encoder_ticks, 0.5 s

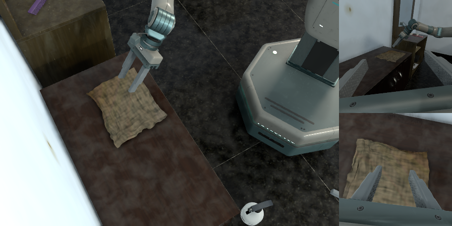R joints 48 70 -40 109 -128 81 54, 650 -540 631, 55 -20 -81, -39 -92 -3, 61. L joints 47 41 -22 92 -52 73 -42, 630 175 807, 4 -100 -7, -98 -5 21, 128. Torso joints 348. Camera 1133 -57 1664, -40 -25 -88, -55 83 1
2595,2845,1591,3291,597,2965,2668,61,2588,2520,1800,3097,1460,2877,1569,128,348

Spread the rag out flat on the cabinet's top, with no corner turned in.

2632,2765,1581,3163,519,3088,2821,7,2588,2520,1800,3097,1460,2877,1569,128,348
